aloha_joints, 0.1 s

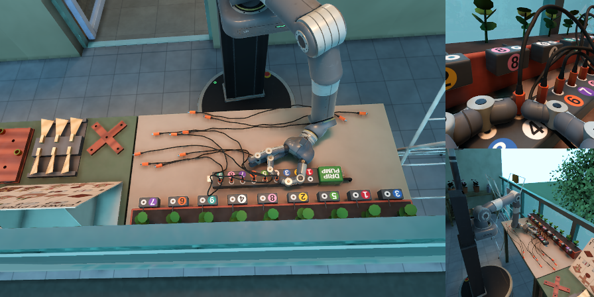R joints -15 74 10 101 102 -110 116, 661 -8 43, 67 -73 -11, -74 -67 1, 3, tips 0 -15 158, 30 106 171, 0 11 161, -30 106 171. Torso joints 741. Base. Camera 961 -172 1009, -42 0 -91, 13 99 -7
[-0.268, 1.290, 0.181, 1.770, 1.773, -1.925, 2.033, 0.02, 0.000, -0.015, 0.158, 0.030, 0.106, 0.171, 0.000, 0.011, 0.161, -0.030, 0.106, 0.171, 0.741, 0.000, 0.000, 0.000]

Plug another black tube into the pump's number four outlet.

[-0.255, 1.270, 0.193, 1.788, 1.762, -1.915, 2.030, 0.10, 0.000, -0.021, 0.158, 0.030, 0.122, 0.159, 0.000, 0.019, 0.160, -0.030, 0.127, 0.155, 0.741, 0.000, 0.000, 0.000]
